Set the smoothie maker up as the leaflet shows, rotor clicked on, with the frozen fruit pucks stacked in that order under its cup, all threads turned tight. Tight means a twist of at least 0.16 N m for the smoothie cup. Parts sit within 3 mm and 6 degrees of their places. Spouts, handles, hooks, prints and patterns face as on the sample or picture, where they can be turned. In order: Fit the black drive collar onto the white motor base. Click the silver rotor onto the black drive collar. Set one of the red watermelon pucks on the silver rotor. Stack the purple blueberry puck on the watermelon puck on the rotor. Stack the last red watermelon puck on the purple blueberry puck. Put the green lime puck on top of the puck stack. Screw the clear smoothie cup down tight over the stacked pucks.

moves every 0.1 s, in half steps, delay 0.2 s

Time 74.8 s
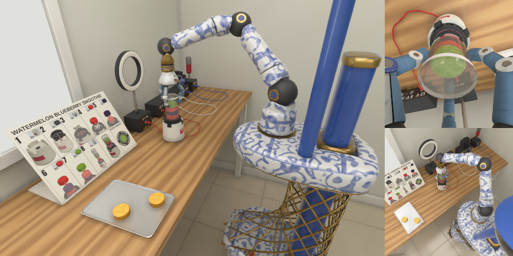C528 R473599495500600500400500493063t500459646i534520646m467520646e552516501

R499506499500608500500
R499504499501606501500
R497504500501606501500e494490478
R497504500500608500500
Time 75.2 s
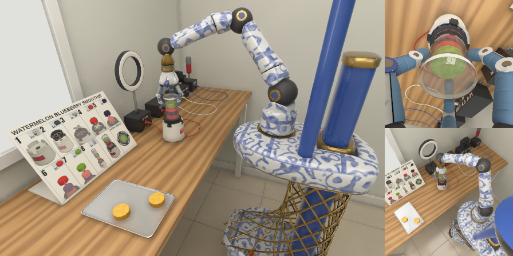C528 R473599495500600500426500567063t500459646i534520646m467520646e551513494

R497504500500606500500
R496504498501606501500
R496504498501608501500
R497504500501606501500e496496480
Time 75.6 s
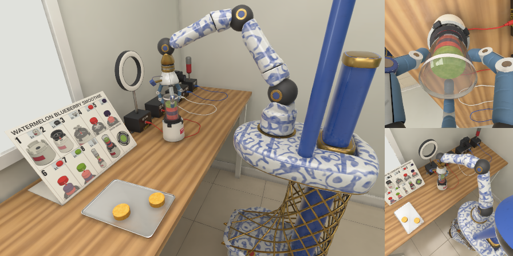C528 R473600495501600500497500600063t500459646i533520646m467520646e550511489

R497504500501606501500
R497504500501606501500
R497504500501606501500
R496504501501600501500
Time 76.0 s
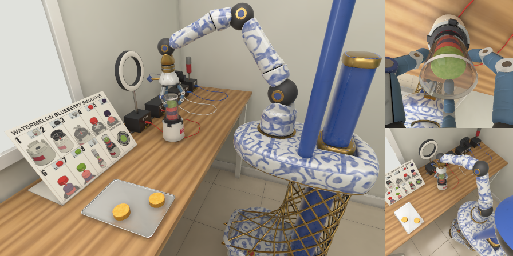C528 R473600495500600500562500578063t500460646i533521646m466520646e549510486

R496502501501562501500
R496502501501522501500
hold
R497502500500502500500
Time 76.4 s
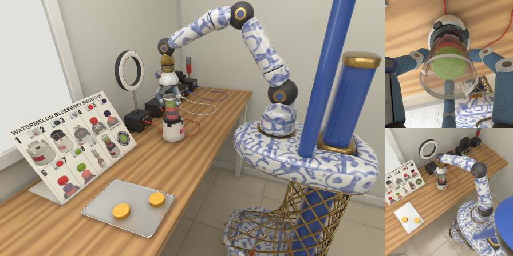C528 R473600495500600500597500523063t500460645i533521646m467521646e548509481

hold
hold
R496504501501502501500t500522494i467483486m533483486
R496504501501504501500t500508498i488494497m512494497
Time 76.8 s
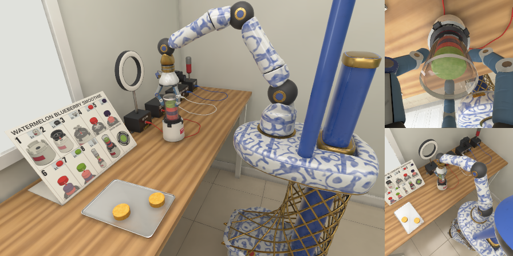C528 R473600495501600499598500522063t500460645i533521646m467521646e548509481

R496502501t500499500i500500501m500500501
R497500500t500498500i501500500m500500501
Rt500498500i501500500m499500500
R499500501500494500500t500497500i501500500
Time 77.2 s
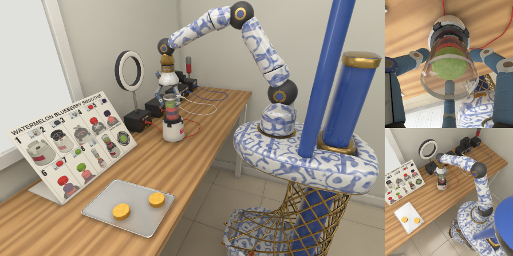C528 R473600495500600500598500520068t500459646i535523647m464523647e548509481

R499498501500456500500t500496500i503501499m498501499e503502516
R499500501500416500500t500498500i503501500
R500500500500398500500i502500500m498501500
R500500500499396499500
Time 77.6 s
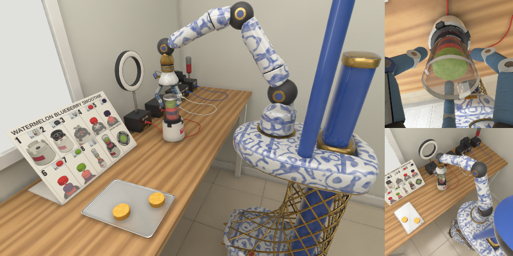C528 R473600495500600500586500551074t500455646i538524646m462523646e548509483

R500500500499394499500i501500500
R500500500499394499500t500499500i501500500m499500500e506508527
R501500499500394500500t500499501
R500500500499396501500i501499500
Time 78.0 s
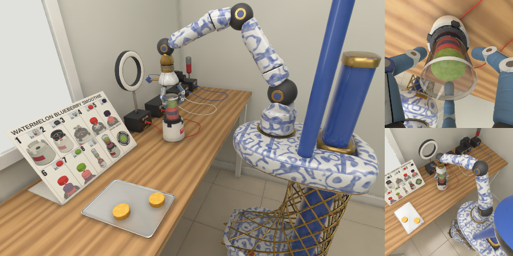C528 R473600495501600500524500597075t500455646i539524646m461524646e549511488

R500500500499396499500t500499501
R500500500499396499500e503512530
R500500500499396499500i501500500
R500500500499396499500
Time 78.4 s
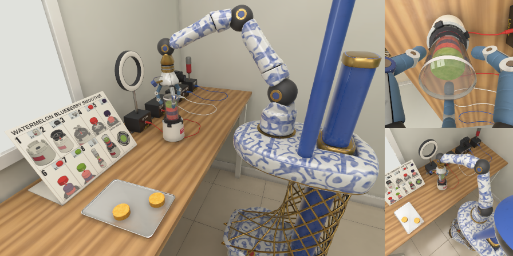C528 R473600495500600500447500584076t500454647i539523646m460524646e550512493

R500500500499396499500
R500500500499394499500e504518531
R500500500499396499500
R500502500499396499500
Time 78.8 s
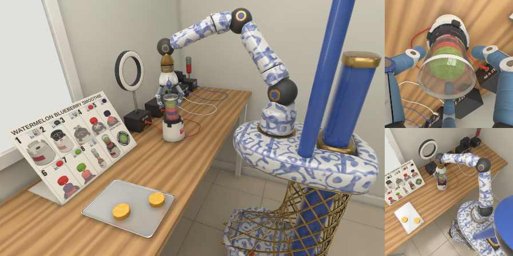C528 R473600495500600500405500531077t500454647i540523646m460524646e551514497

R500502500500394500500e503520530
R500500500500396500500
R500500500499396499500
R500500497499394499500e500526530
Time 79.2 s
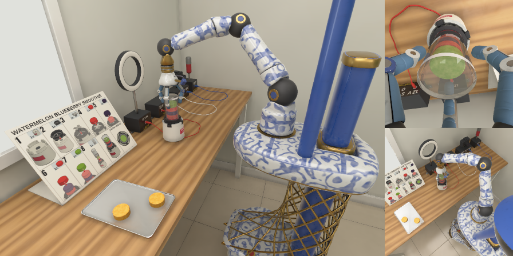C528 R473600495500600500417500444077t500454647i540523646m460524646e552520506

R500500497499394499500
R501500501499396499500
R500500500499396499500e497528527
R500500500500396500500
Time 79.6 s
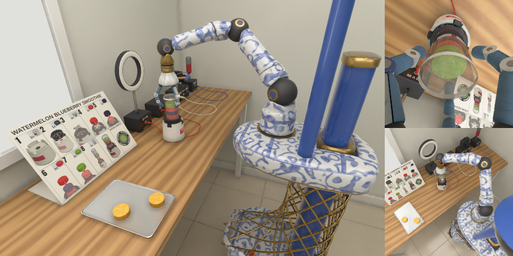C528 R473600495500600500473500404077t500454647i540523646m460524646e552524510

R500500500500396500500
R499500499499394499500e496532522
R500500500499394499500
R500500500500402500500
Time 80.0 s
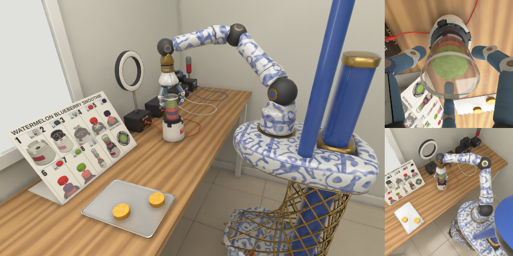C528 R473600495500600500558500419077t500454647i540523646m460524646e551531517

R501500499500440500500
hold
hold
hold
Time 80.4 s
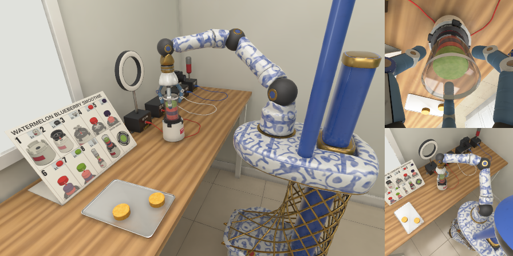C528 R473600495500600500589500454077t500454647i540523646m460524646e550535519

Rt500503500i498499500m502498500
Rt500508500i493496500m507495500
Rt500512500i490494500m510494500
Rt500501500i499499500m501500500
Rt500507498i488493497m510494497
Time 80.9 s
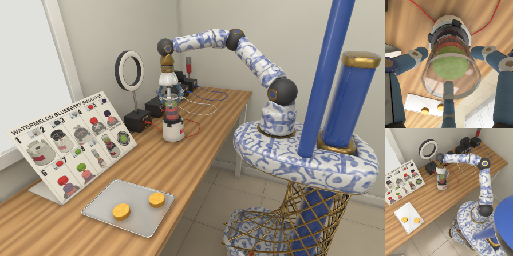C528 R473600495500600500589500454067t500460647i538522647m465520647e551535519

Rt500520493i472484489m525485490
Rt500532487i459477479m538478480
Ri460477480m537479481
R500498500500506500500
R500498500500544500500t500529488i461476480e500496497
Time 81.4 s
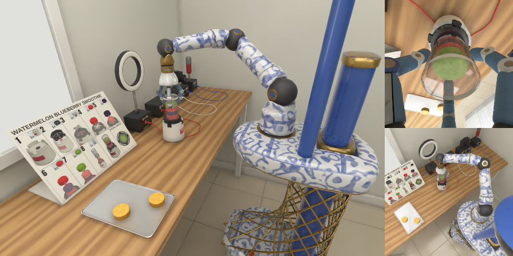C528 R473600495500600500589500454063t500462646i536522646m466519646e550535519

R500500500501582501500t500529489
R500500500501600501500
R500500500501604501500
R500502500501604501500e501476480
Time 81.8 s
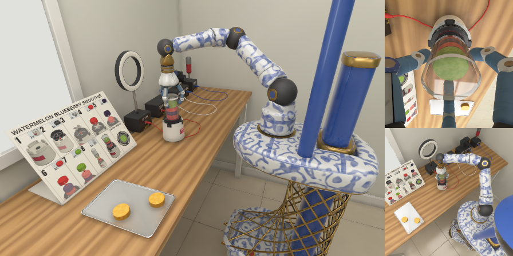C528 R473600495500600500554500416063t500462646i536522646m467519646e551531517

R500502500500602500500
R499502499500604500500
R500502497501604501500
R500502497501602501500e501476477
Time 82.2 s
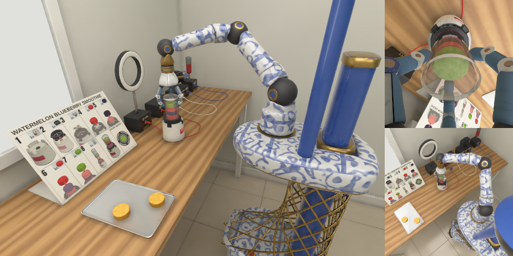C528 R473600495500600500488500401063t500462646i536521646m467519646e551527513

R499504499501602501500
R499504499501604501500
R499502499501604501500
R499502499500602500500e497484476
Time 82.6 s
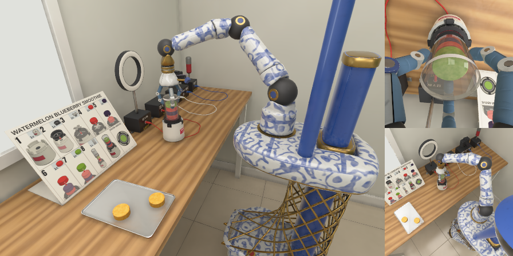C528 R473600495500600500415500447063t500461646i536521646m467519646e552519506

R499502499500602500500i462477481m537481482
R497502500501604501500
R497502497501604501500e497486473
R497502500501602501500
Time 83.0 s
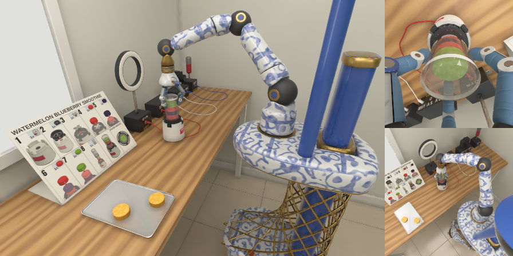C528 R473600495501600500401501513063t500461646i536521646m467519646e551517501

R497502500501602501500
R497502500501602501500
R497502500501602501500e497490479
R497502500501604501500
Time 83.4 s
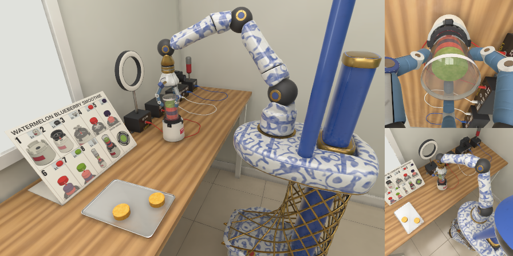C528 R473601495501600500439500579063t500461646i536521646m467519646e550513495

R497502500501602501500
R497502500501604501500
R499502501501602501500
R499502501501602501500e497494481
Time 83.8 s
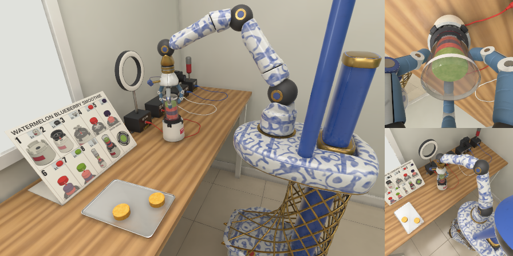C528 R473601495501600499523500597063t500462646i536521646m467519646e549511488

R499500501503604500500
R499500501503604500500
R499500501501596501500
R499500501501558501500
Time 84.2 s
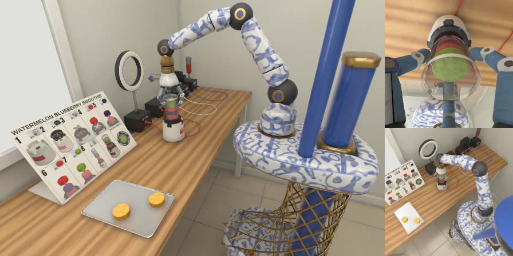C528 R473601495501600500579499561063t500462646i536521646m467520646e548510485

R500500503501522501500
hold
R500500503i459479480m533478482
Rt500523493i467483488m526482489
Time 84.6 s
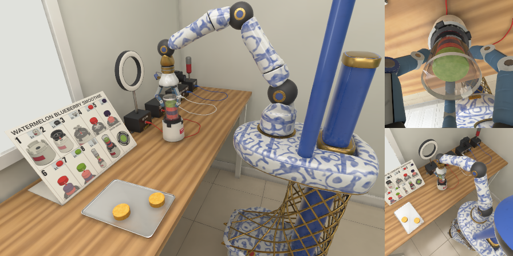C528 R473601494500600499596500529064t500462646i538519646m469521645e548509482

Rt500508498i488494498m509494498
R500496503t500499500i501500500m500501500
R500486503t500499500i501500500m499501500
R500472503501500501500t500498500i501500500m499501500
R504452499502500506500t500498500i501501500m499500500
R510438496505500512500t500495500i504503500m495502500
